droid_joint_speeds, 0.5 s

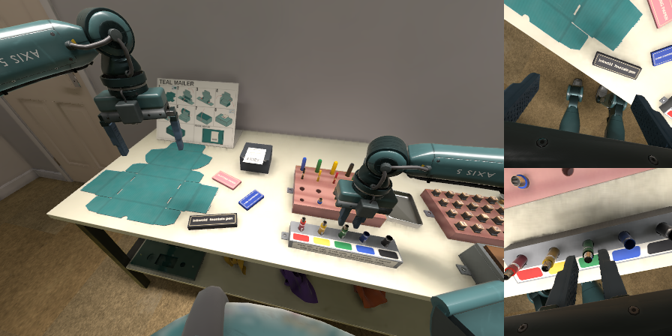R joints 108 76 -119 127 -94 78 -107, 344 -314 100, 0 0 -100, -39 -92 0, 25. L joints 108 30 -92 83 -75 99 -126, 506 139 281, 0 0 -100, 0 -100 0, 110. Torso joints 335. Base. Camera 113 -16 514, 76 -14 -64, -19 -98 0

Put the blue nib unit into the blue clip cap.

[-0.15, -0.47, 0.12, -0.61, 0.17, -0.10, -0.18, 0.77, 0.00, 0.00, 0.00, 0.00, 0.00, 0.00, 0.00, 0.00, 0.000, 0.000, 0.000, 0.000]
